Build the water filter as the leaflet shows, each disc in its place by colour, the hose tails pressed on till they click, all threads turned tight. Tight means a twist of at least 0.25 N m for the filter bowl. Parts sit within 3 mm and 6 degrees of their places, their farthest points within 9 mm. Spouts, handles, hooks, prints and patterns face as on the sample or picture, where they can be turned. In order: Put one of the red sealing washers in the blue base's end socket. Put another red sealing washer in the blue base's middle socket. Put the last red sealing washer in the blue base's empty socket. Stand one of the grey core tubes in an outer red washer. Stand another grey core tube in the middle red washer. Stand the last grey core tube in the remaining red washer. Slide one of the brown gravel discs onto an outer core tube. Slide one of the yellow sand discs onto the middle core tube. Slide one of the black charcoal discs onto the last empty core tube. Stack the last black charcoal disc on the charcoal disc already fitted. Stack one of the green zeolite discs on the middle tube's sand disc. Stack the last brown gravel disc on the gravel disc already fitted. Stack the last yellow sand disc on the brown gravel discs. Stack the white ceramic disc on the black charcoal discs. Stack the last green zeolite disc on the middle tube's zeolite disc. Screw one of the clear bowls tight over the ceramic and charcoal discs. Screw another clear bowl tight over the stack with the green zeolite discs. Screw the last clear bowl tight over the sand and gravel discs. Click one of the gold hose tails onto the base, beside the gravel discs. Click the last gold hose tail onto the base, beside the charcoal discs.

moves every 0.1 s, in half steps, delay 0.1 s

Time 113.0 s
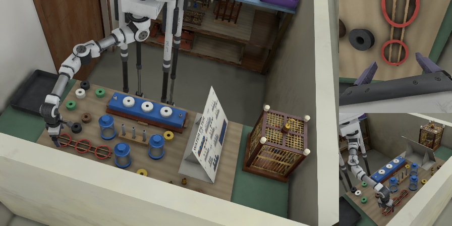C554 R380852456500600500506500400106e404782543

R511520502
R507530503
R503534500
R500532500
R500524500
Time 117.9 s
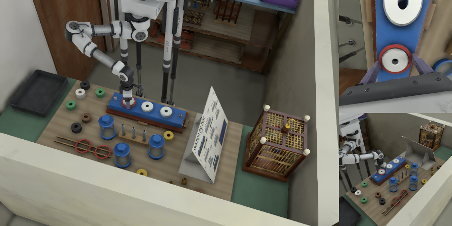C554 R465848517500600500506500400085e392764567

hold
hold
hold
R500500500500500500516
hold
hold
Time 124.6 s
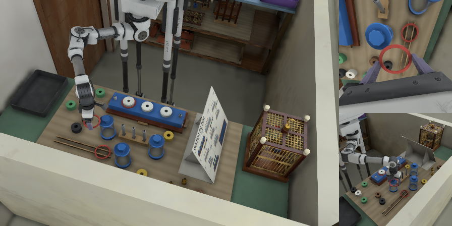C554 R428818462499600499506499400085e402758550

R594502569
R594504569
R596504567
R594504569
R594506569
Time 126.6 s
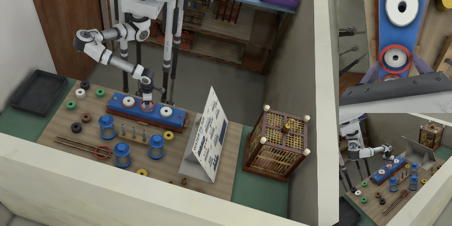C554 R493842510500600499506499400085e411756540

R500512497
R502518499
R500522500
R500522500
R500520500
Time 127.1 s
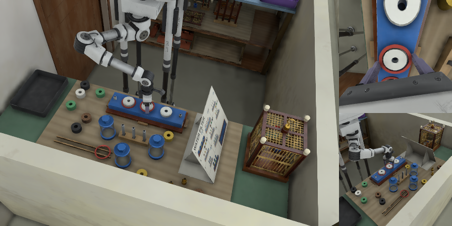C554 R493847510500600500506500400085e411758538

R500516500
R500510500
hold
hold
hold
R500500500502500499516
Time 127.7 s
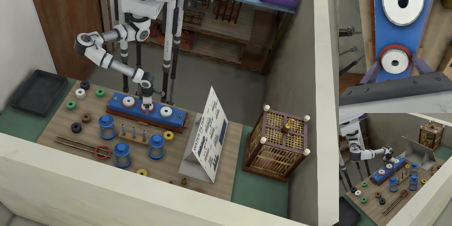C554 R493849510500600499506499400085e411759538

hold
R500500500500500500500
hold
hold
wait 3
R500480500500502500500
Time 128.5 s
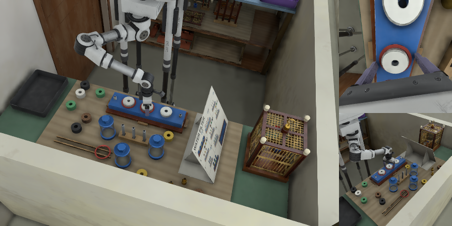C554 R493849510500600500507500400101e411760538

R498458497500506500505
R486434483500514500500
R473420468500520500500
R457424449500528500500
R446440433500534500500
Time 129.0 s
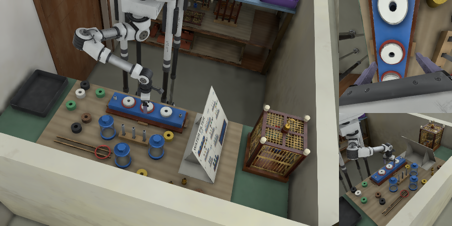C554 R490836506500600500498500400106e409753542

R438458421500536500500
R435472416500536500500
R432482416500536500500
R431488414500536500500
R429492413500536500500
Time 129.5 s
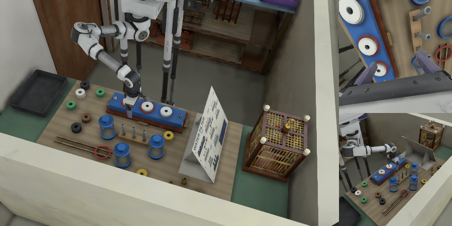C554 R473825484501600500463500407106e407750546

R429494413500536500500
R431496414498536501500
R432498413500536503500
R432504413498538501500
R433512415500538500500
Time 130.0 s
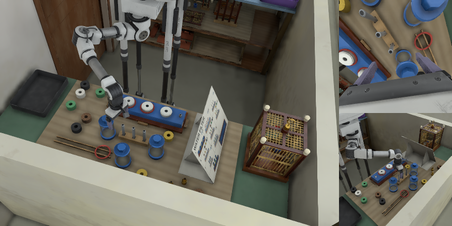C554 R455824462500600500435501424106e411754540

R434526419500538500500
R439542423498536501500
R450564435498534501500
R463582450498532501500
R479592470498524501500
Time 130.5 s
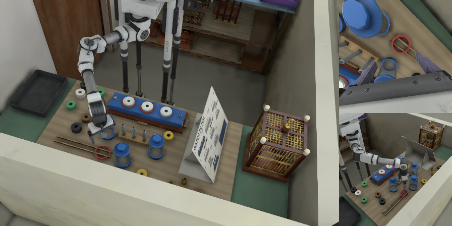C554 R440832444501600500415501447106e417763532

R491588487498516501500
R499566496498510501500
R502544499498506501500
R502522499
hold
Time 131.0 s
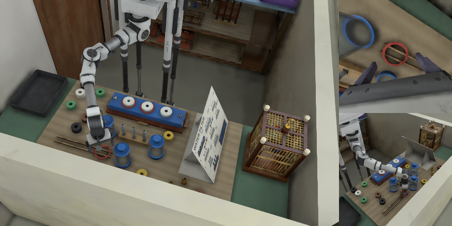C554 R437852440500600500408500460106e419774528

hold
hold
R501508504
R502520506
R501530504
R500534500
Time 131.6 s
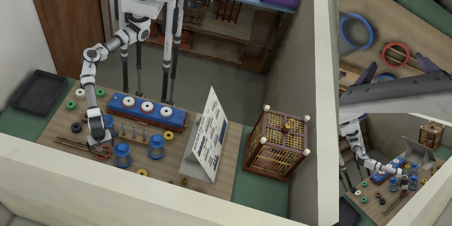C554 R438854441500600499408500460106e419775528

R500530500
R500522500
R500512500
hold
hold
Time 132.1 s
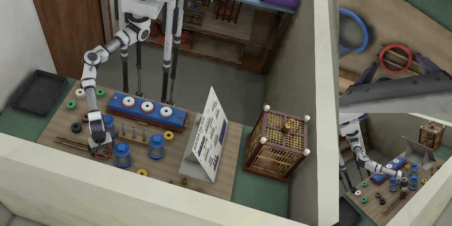C554 R438861441500600500409500460106e419778527

R500498500500500500476
hold
R500500500
hold
hold
hold
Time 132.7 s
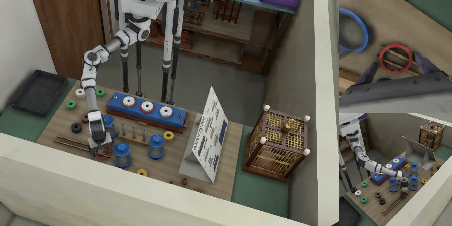C554 R438861441500600500409500460088e419778527

hold
hold
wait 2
R501480502
R501456502
R500426500
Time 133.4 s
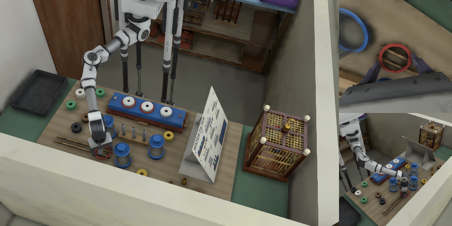C554 R438860441500600500409500459084e419778527

R500408500
R500396503
R506392505
R523400516
R543412531
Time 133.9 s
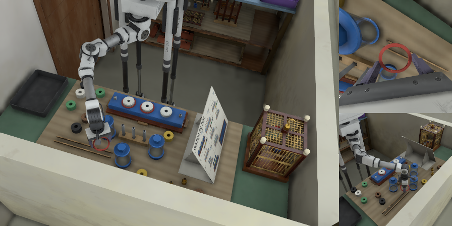C554 R439833441500600499408500460084e418762531

R562436547
R576458557
R585480563503500500500
R588496563
R589508565
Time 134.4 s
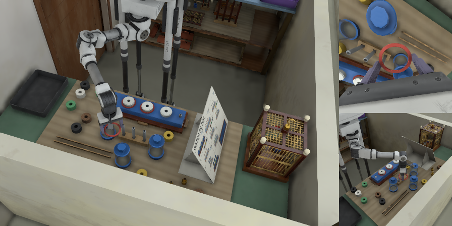C554 R454821453500600499408500460084e415753536

R589512565
R589516565e496512498
R588516563e499520491
R587516562
R588516563
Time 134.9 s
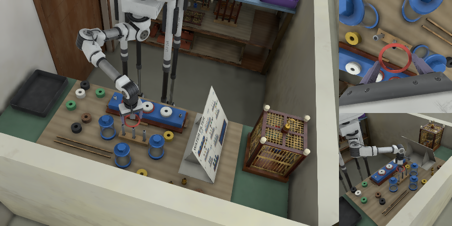C554 R477824470500600500408500460084e415752536

R589516565
R588516563
R588516563
R586518564
R585524563
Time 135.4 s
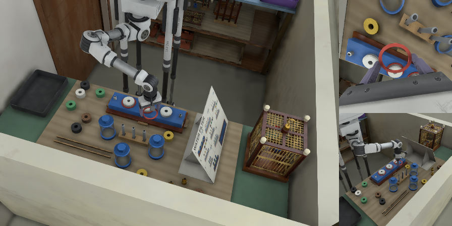C554 R500828487500600499408500460084e422750531

R581530561
R570540551
R555548540502500499500
R533546523
R514536510
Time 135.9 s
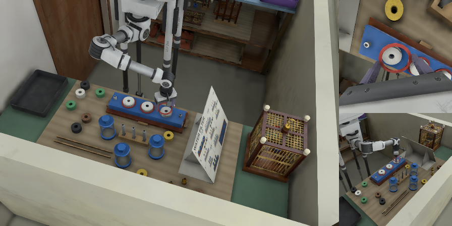C554 R520838502500600500408500460084e436753521

R503520500
hold
hold
hold
R497506502
R495514506
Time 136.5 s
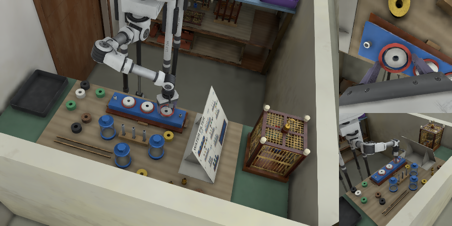C554 R521842502500600500408500460084e436754521

R496520505
R500522503
R500522500
R500520500
R500514500
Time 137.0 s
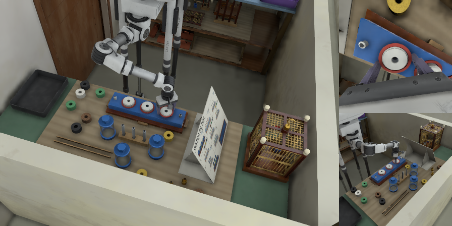C554 R520847503500600500409500460084e436757520

R502510499
hold
hold
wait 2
R498502501500500500517
hold
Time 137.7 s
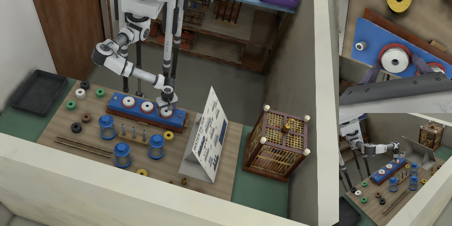C554 R521849503500600500408500460084e436758519

hold
hold
hold
hold
hold
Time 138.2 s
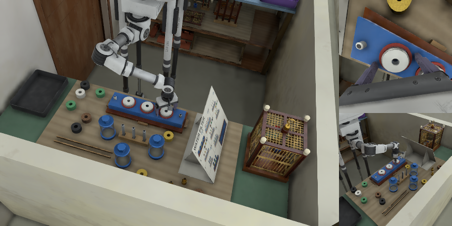C554 R521849503500600500408500460101e437758519

hold
R498480497
R494458492
R483436473
R469430451500500500460
R454436430500500500460
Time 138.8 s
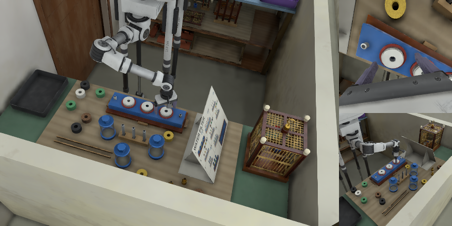C554 R517837498500600500408500460101e433752523

R446448418500500500460
R443458411
R442466409500500500460
R440474407500500500463
R439478409
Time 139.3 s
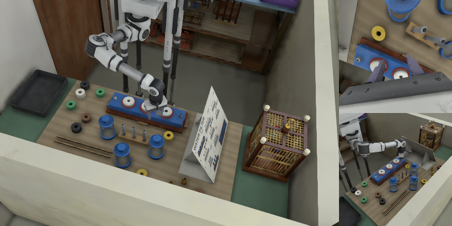C554 R502827475500600501408501460044e428752526

R443486415
R451496427
R469510448
R483520473
R494516492
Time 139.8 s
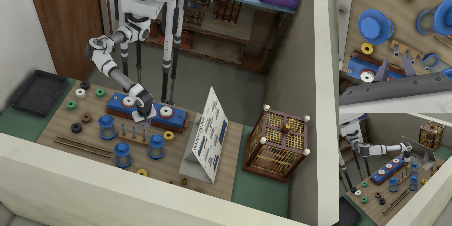C554 R492827459500600501408501460036e429756524

R498508497
hold
R500500500
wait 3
R501500502
hold
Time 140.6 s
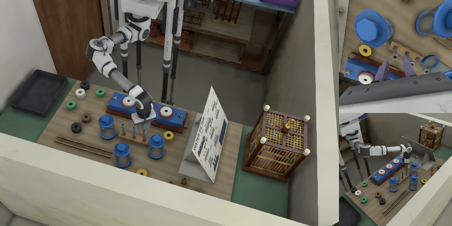C554 R492828459500600500408500460036e429756524

hold
hold
R500514500
R500532500
R501550502
R500556500
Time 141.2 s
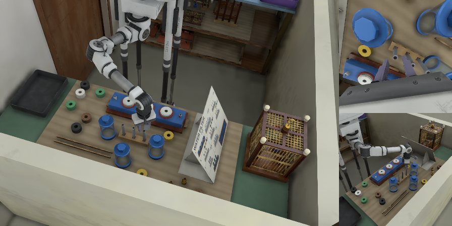C554 R492832459500600500408500460036e429759523

R500550500
R500536500
R500520500
hold
hold
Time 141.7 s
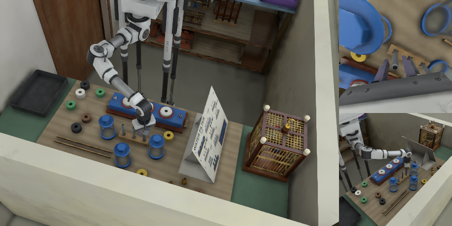C554 R492842459500600500408500460036e429763522

R500500500499500498464
hold
hold
hold
hold
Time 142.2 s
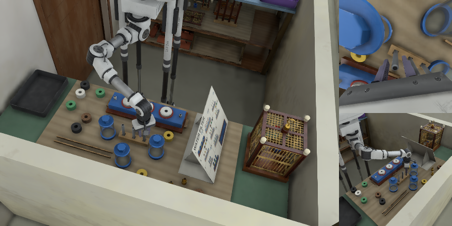C554 R492842459501600500408501460029e428763523

hold
hold
hold
R500482500
R501462502
R514440510
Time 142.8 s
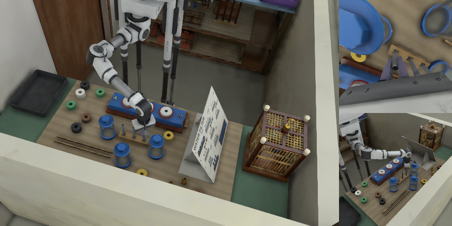C554 R492841459501600500408501460015e428762523

R530434523
R555442540
R568460552501500502500
R573472563
R569476571
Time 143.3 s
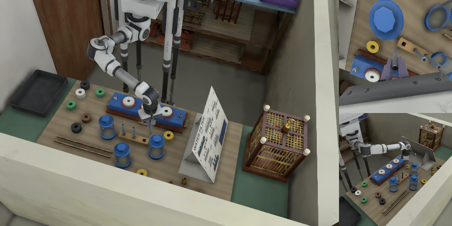C554 R504826468500600500408500460015e432752523

R560476580e504496499
R552474586e497508500
R542476588e495498503
R533476589e497486507
R527484584e494504502
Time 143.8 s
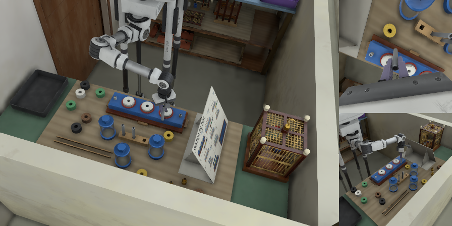C554 R516820487500600500408500460015e433751524

R519496572e493520497
R509512545e497520495
R505522521
hold
R501506502
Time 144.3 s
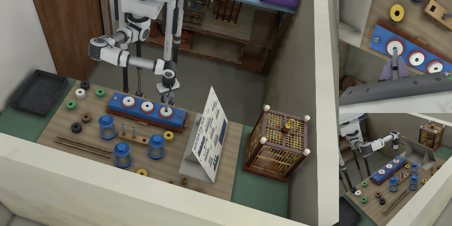C554 R521820502500600500408500460015e432753523

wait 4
R500502497
hold
hold
hold
R498504501
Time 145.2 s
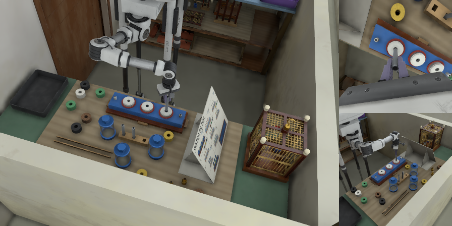C554 R521821502500600500408500460015e432754523

R500510503
R501518502
R500522500
R500522500
R500522500
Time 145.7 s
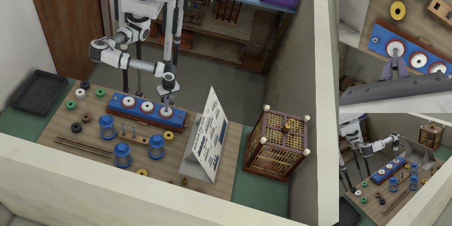C554 R521825503500600500408500460015e432756523

R500526500
R500528500
R500520500
R500512500
hold
hold
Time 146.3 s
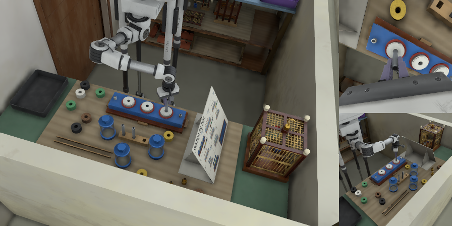C554 R521828503500600500408500460015e432757522

R500506500
R500502500500500500517
R500500500
hold
hold
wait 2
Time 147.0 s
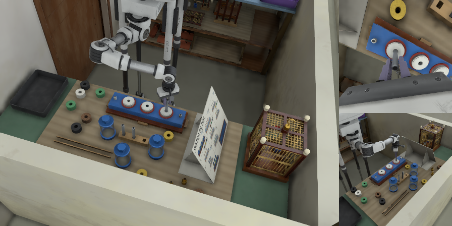C554 R521828503500600499408500460027e432757522

hold
hold
R499480498
R499460498500500500504
R495434493
R494420485
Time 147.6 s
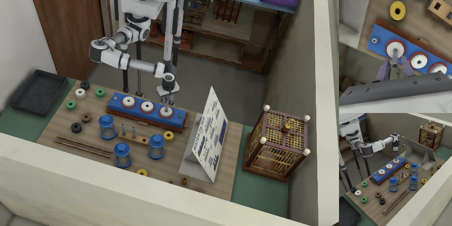C554 R521823502500600499408500460032e432753524

R486426459
R476450434
R460486421
R444514420
R431528426
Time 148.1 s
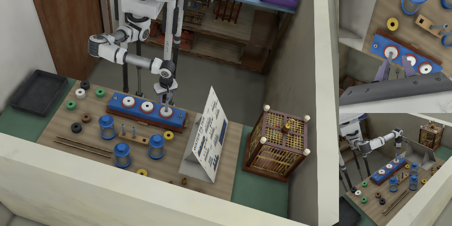C554 R516810490500600500408500460036e431750525

R423530434
R417530441
R415528445
R413528448
R415528452
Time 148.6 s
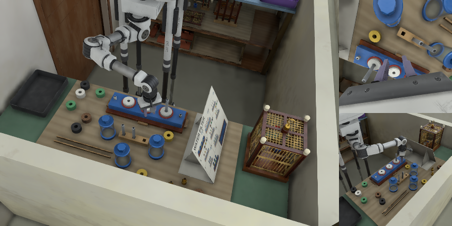C554 R493818472500600500408500460036e421758529

R424532458
R437536466
R461534479
R482530491
R495516496
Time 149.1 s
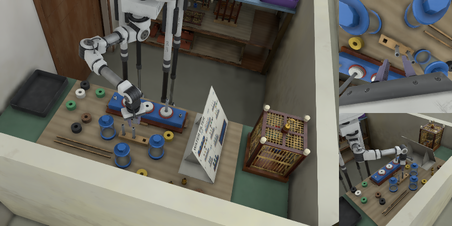C554 R478826463500600500408500460036e417762531

R500506500
hold
hold
R500516500
R501532502
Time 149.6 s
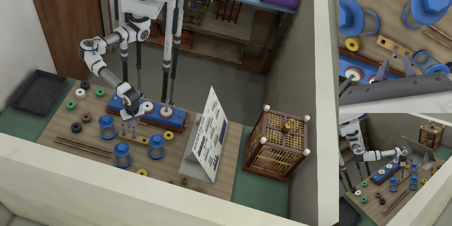C554 R477828463500600500408500460036e417763531

R501548502
R500554500
R502550499
R500538500
R500520500
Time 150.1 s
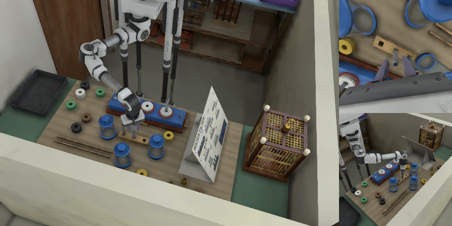C554 R478839463500600500408500460036e416769530

hold
hold
R500498500500500500464
hold
hold
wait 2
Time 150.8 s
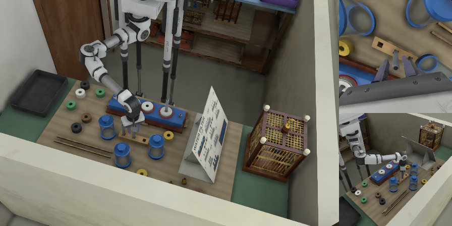C554 R478842463500600500408500460032e416770530

hold
hold
hold
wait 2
R500482500
R498462501
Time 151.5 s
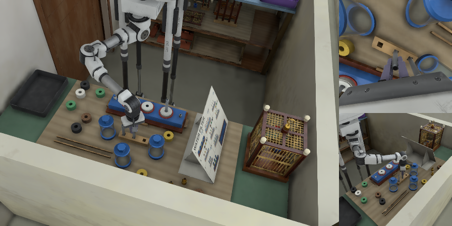C554 R478841463500600500408500460015e416769530

R500436510
R499424523e487468519
R498430553
R496448578
R502466594
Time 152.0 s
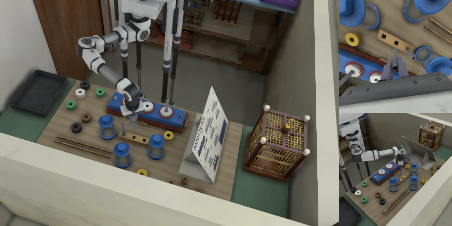C554 R477825470500600499408500460015e413763534

R510478598
R523484599
R535482595
R547482592
R554486584
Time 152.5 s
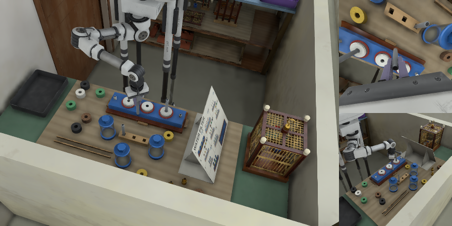C554 R482819495500600499408500460015e406756546

R555494572
R548504559
R531514537
R514522517
R505516504
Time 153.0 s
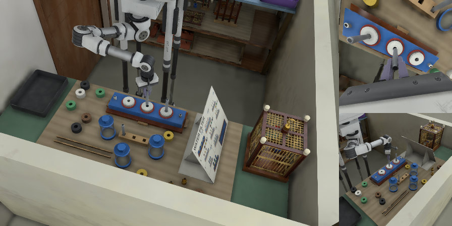C554 R493820510500600500408500460015e408753544

hold
hold
hold
R497506500
R497514500
R498520501
